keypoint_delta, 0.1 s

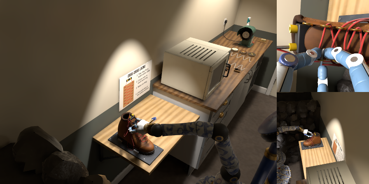R 24 1040 1204, -50 50 71, 9 84 -53, 17, tips 0 -10 147, 8 5 147, -26 15 147. Base. Camera 2038, 3 54 84, 100 -5 0

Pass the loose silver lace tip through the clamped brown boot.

R500500500500504497500496502t500500499i501500499m494504500 B500500500
